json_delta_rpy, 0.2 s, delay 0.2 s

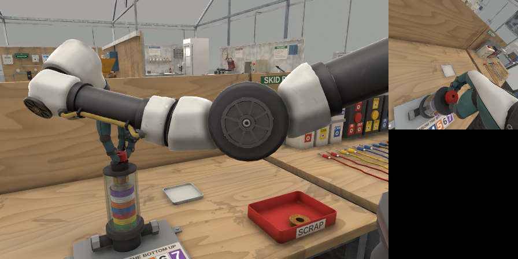R 620 -211 215, 1 -1 -100, -1 -100 1, 21, tips 5 28 123, 24 63 125, 7 66 125, -10 43 55, -22 42 51. Base. Camera 227 232 413, 41 -88 -24, -91 -41 -1

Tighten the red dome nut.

{"arm": {"grip": 0.15, "thumb": {"thumb_x": -21.9, "thumb_y": -39.4, "thumb_z": 18.3}, "index": {"index_x": 4.4, "index_y": 20.3, "index_z": 8.0}, "middle": {"middle_x": 1.4, "middle_y": 20.5, "middle_z": 8.2}}}
